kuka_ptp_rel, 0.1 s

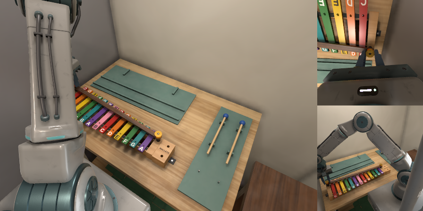R joints -34 42 28 93 -24 51 -119, 394 440 910, 0 -1 -100, -18 98 -1, 25. Torso joints 517. Camera 67 -213 1436, 58 36 -73, 53 -85 1

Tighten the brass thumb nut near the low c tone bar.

PTP_REL {A1 -1.71, A2 -0.46, A3 -2.62, A4 -0.11, A5 2.35, A6 -0.39, A7 9.92}
GRIP(17.1)
